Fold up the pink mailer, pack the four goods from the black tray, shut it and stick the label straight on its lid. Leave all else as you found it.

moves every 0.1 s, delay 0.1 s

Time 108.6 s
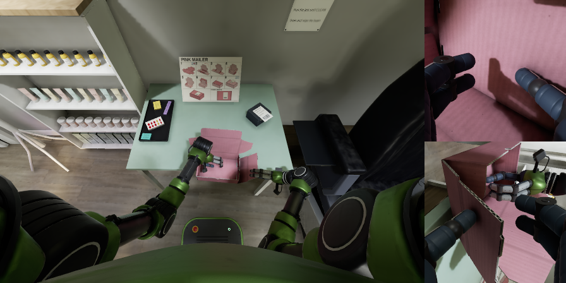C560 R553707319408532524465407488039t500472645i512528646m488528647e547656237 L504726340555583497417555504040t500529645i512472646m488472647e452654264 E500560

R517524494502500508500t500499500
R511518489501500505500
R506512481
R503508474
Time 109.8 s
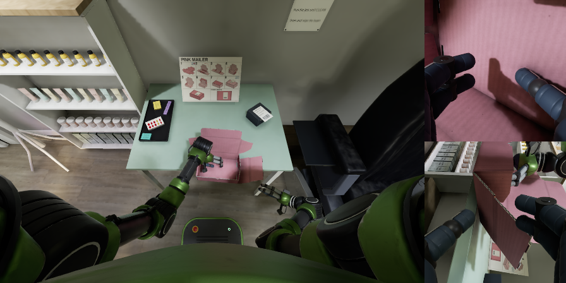C560 R565723305412503547492401492040t500471646i512528646m488528647e550656243 L504726340555583497417555504040t500529645i512472646m488472647e452654264 E500560

hold
hold
hold
hold
hold
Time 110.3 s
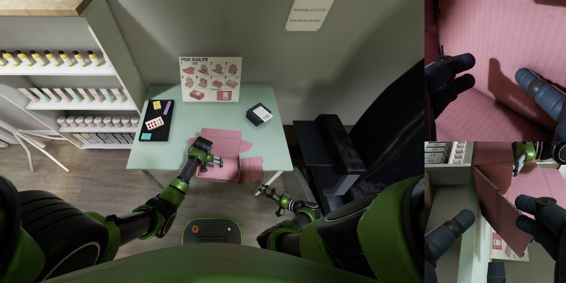C560 R566724305415500552496400494040t500471646i512528646m488528647e550656244 L504726340555583497417555504040t500529645i512472646m488472647e452654264 E500560

R499500501
R498500502
hold
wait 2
R504509502499508506500
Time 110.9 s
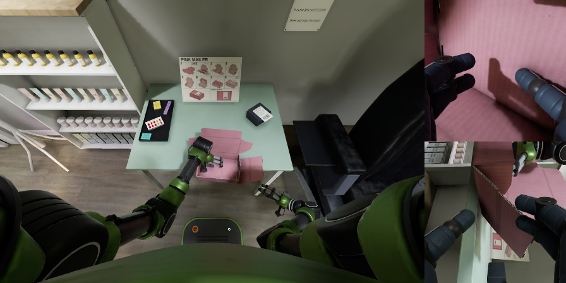C560 R566724305415500552496400494040t500471646i512528646m488528647e550656244 L504726340555583497417555504040t500529645i512472646m488472647e452654264 E500560

R509516503498515511500
R509515503498515511500
hold
hold
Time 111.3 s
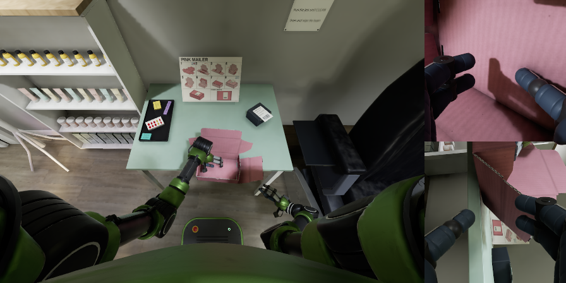C560 R568728306422493562505400495040t500471646i512528646m488528647e553656246 L504726340555583497417555504040t500529646i512472646m488472647e452654264 E500560

hold
hold
hold
R497502513t500494500i500506500m500506500
R496504525
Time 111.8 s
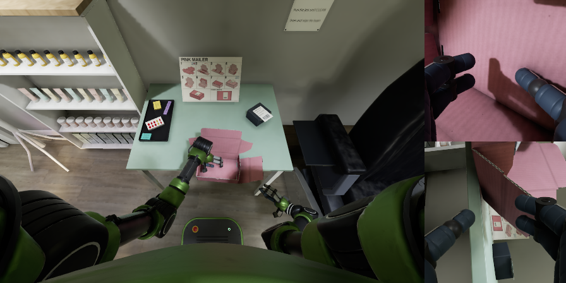C560 R568728306424492564506400495040t500471646i512528646m488528647e554656246 L504726340555583497417555504040t500529645i512472646m488472647e452654265 E500560

R495504534
R495504536
R495499529500498500500
R494494520500494500500i500501500
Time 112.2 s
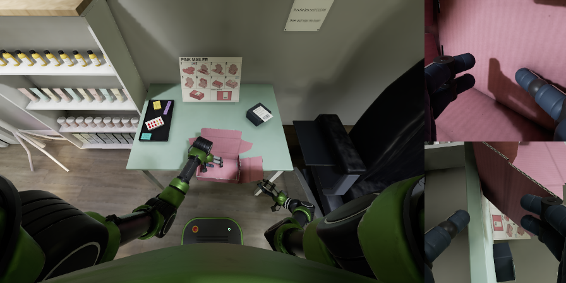C560 R567730316423492564507400495051t500465646i512533646m488534647e559656249 L504726340555583497417555504040t500529645i512472646m488472647e452654264 E500560

R491485512499486499500
R487477508498478497500
R482471507496473493500
R479469506494471488500
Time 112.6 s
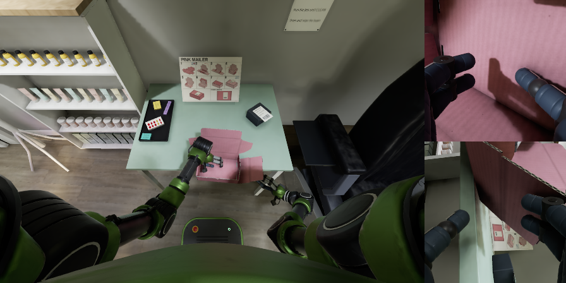C560 R564725320414494551506400497052t500465646i512534646m488534647e560656251 L504726340555583497417555504040t500529645i512472646m488472647e452654264 E500560

R475469505492475480500
R472469504490481474500
R469472504491485469500
R468474505492487467500
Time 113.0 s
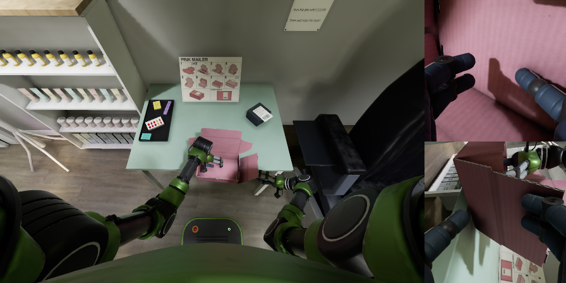C560 R557717320405513528488401504052t500465646i512534646m488534647e555656248 L504726340555583497417555504040t500529645i512472646m488472647e452654264 E500560

R468478506494487467500
R469482507496488469500
R472488509497491477500
R475493510499494486500
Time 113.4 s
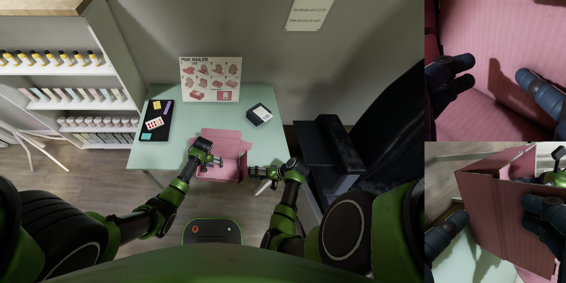C560 R547710322415551511449414507052t500465646i512533646m488534647e551656239 L504726340555583497417555504040t500529645i512472646m488472647e452654265 E500560

R474500510
R472505507500499496500
R474507505498499489500
R479507503497500478500
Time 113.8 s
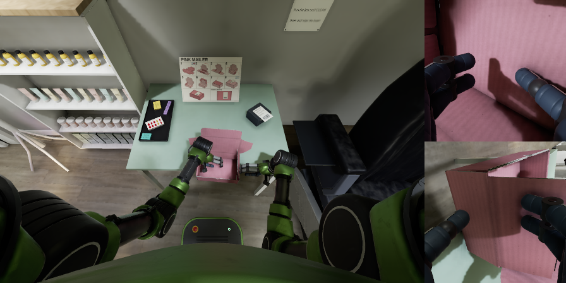C560 R539710324420560507441420506051t500465646i512533646m488533646e552656238 L504726340555583497417555504040t500529645i512472646m488472647e452654264 E500560

R483508502497500469500
R486511502497500467500m500501500
R490519502498500476500
R495525501499500488500
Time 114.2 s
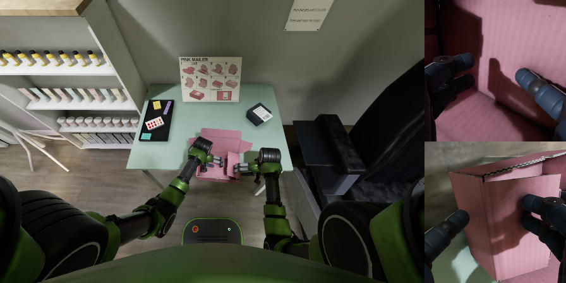C560 R535713325438578505422438508052t500465646i512534646m488534646e553656238 L504726340555583497417555504040t500529645i512472646m488472647e452654265 E500560

R498521501m500501501
hold
R499506501
Rm500499500
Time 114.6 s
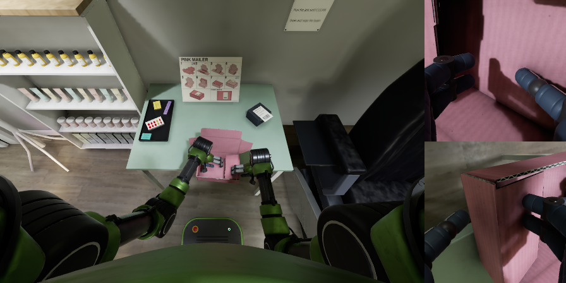C560 R534719325446584504416446508053t500465646i512535646m488536647e554656238 L504726340555583497417555504040t500529645i512472646m488472647e452654264 E500560

R499502500500500500500
Rm500498500
hold
R499500501500500498500t500505500m500499500
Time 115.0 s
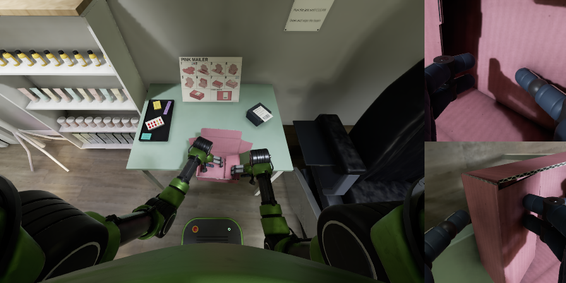C560 R534720325446584505416446508053t500465646i512535646m488535647e554656238 L504726340555583497417555504040t500529645i512472646m488472647e452654264 E500560

R497498501498500486500
R495495501497500474500t500505500
R493496501497499471500t500503499i500497500m500497499
R493499502498500474500t500504498i500495499m500495499
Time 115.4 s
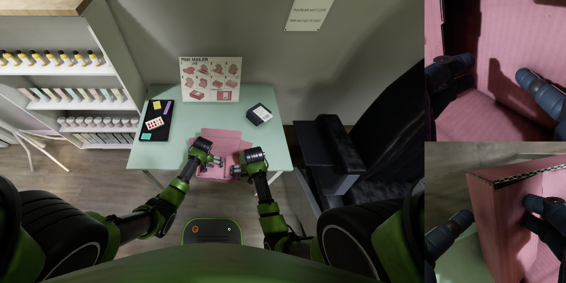C560 R533719325464593503407464509047t500470646i512534646m488535647e555656241 L504726340555583497417555504040t500529645i512472646m488472647e452654265 E500560

R493504501498500479500t500505499i500494500m500494500
R494508501499500483500m500495500
R495513501499500486500i500497500
R496517501499500490500
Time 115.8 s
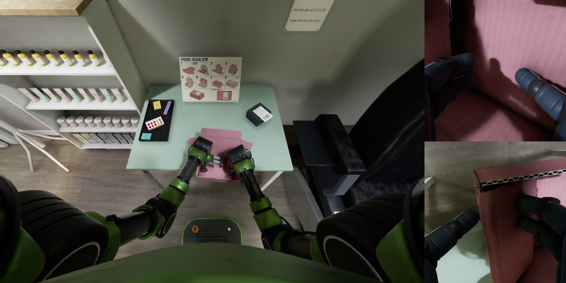C560 R532720325483599501402483509038t500475645i512530646m488530646e554656246 L504726340555583497417555504040t500529645i512472646m488472647e452654264 E500560

R498520501499500493500t500503500i500496500m500496500
R499520500i500496500
R498518500m500496500
R496515500t500504499i500496500m500496500
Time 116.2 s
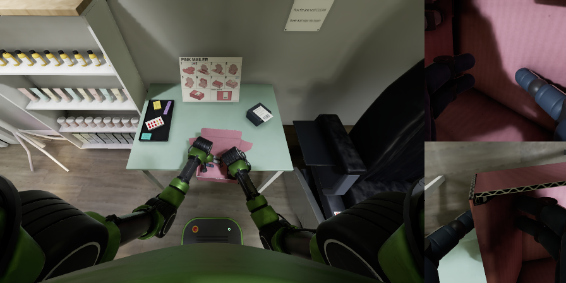C560 R532726325489599501401489509034t500476645i512528646m488528646e553656247 L504726340555583497417555504040t500529645i512472646m488472647e452654264 E500560

Rt500505499i500496500m500496500
R497506501t500504499i500497500m500497500
Rt500503500i500499500m500499500
Rt500502500i500501500m500501500
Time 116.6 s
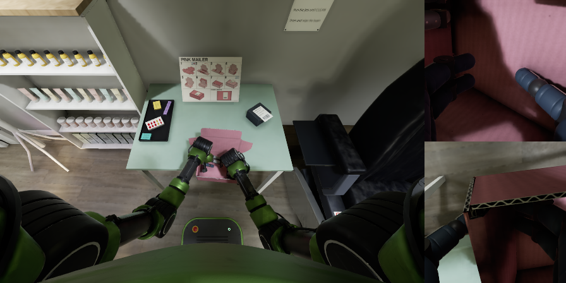C560 R531728325489599501401489510032t500476645i512525646m488525646e552656248 L504726340555583497417555504040t500529646i512472646m488472647e452654264 E500560

Rt500501500
Ri500501500m500501500
Ri500501500m500501500
Rt500502500
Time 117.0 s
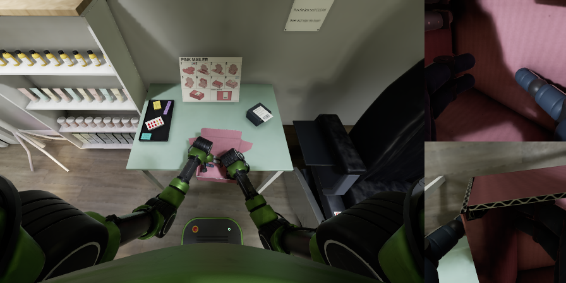C560 R531729325489599501401489509035t500474645i512527646m488527646e552656249 L504726340555583497417555504040t500529645i512472646m488472647e452654264 E500560

Rt500501500
hold
Rt500508498i500497500m500497500
R500501500t500519494i500488498m500488498
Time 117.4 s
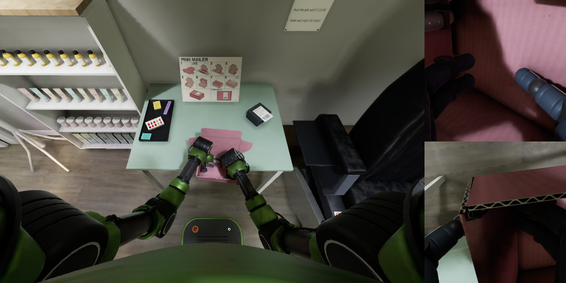C560 R531729325489599501401489509037t500474645i512527646m488528646e552656249 L504726340555583497417555504040t500529645i512472646m488472647e452654264 E500560

Rt500519493i500488497m500488497
R501501500t500519493i500488497m500488497
R501500501500500501500t500518493i500490497m500490497
R503500501500500503500t500518493i500490497
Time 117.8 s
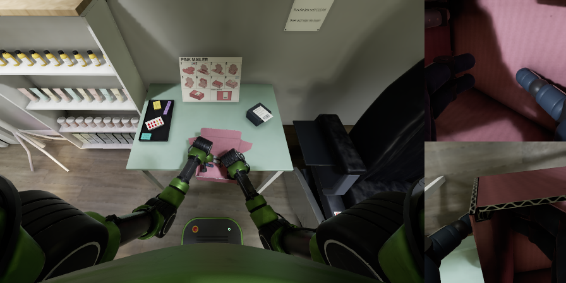C560 R532729325489599501401489509024t500480644i512521645m488521645e552656248 L504726340555583497417555504041t500530646i512472646m488472647e452654264 E500560

R503500500500500505500t500518493i500489497m500489497 Lt500526501
R504500500501500507500t500518493i500488497m500488497
R505500500501500508500t500518493i500486496m500487496
R506501500501500507500t500519492i500485495m500485495 Lt500525501
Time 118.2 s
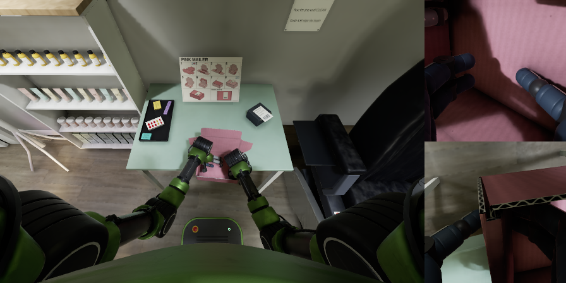C560 R533729325482598501402482509022t500483643i512522646m488522646e554656246 L504726340555583497417555504040t500530645i512472646m488472647e452654264 E500560

R506501500501500506500i500483494m500483494
R505501500501500505500t500518492i500481494m500482494
R504501500500500504500i500481494m500481494
Rt500517493i500482494m500482494
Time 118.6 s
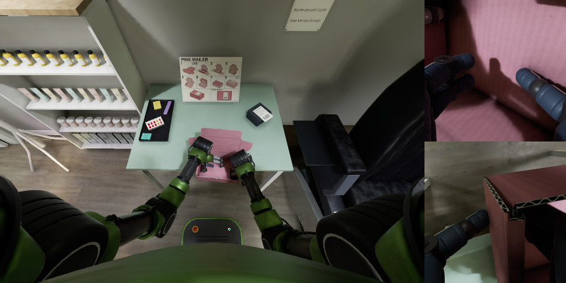C560 R534730325477597502403477509013t500488642i512518645m488518645e554656244 L504726340555583497417555504040t500530645i512472646m488472647e452654264 E500560

Rt500518492i500483494m500483494
Rt500518492i500486495m500487495
Rt500518491i500485494m500486494
Rt500519491i500484494m500484494
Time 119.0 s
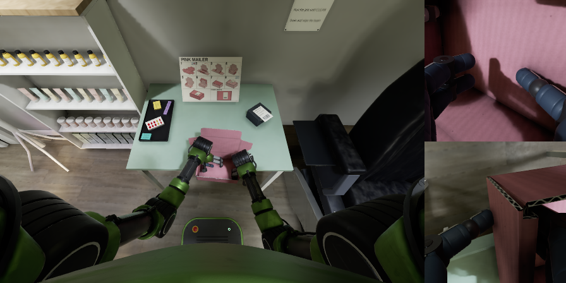C560 R535730324475597502404475509004t500492642i512512644m488513644e554656244 L504726340555583497417555504040t500530645i512472646m488472647e452654264 E500560

Rt500519490i500483493 Lt500524502
Rt500520489i500482492m500482493
Rt500522488i500481491m500481492
L499507497t500503502i500505500m500505500
Rt500523487i500479491m500480491 L499498497t500497500
L501490498499500498500t500498500i500501500m500501500
